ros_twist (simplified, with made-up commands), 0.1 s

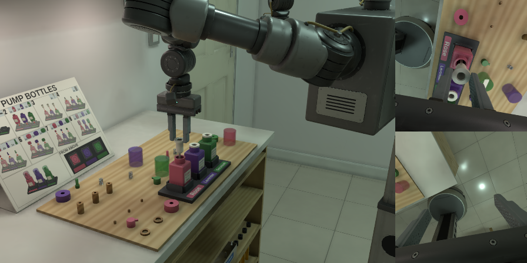R 488 -312 298, 0 0 -100, 0 -100 0, 110. L 417 338 178, 0 0 -100, 96 26 0, 30. Base. Camera -285 1118 595, 59 -72 -36, -77 -63 0

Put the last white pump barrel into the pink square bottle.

right_twist: {linear: {x: 0.000, y: 0.000, z: 0.000}, angular: {x: 0.00, y: 0.00, z: 0.00}}
right_gripper: {position: 0.110}
left_twist: {linear: {x: 0.002, y: 0.001, z: -0.098}, angular: {x: 0.00, y: 0.00, z: 0.00}}
left_gripper: {position: 0.021}
cmd_vel: {linear: {x: 0.000, y: 0.000}, angular: {z: 0.00}}
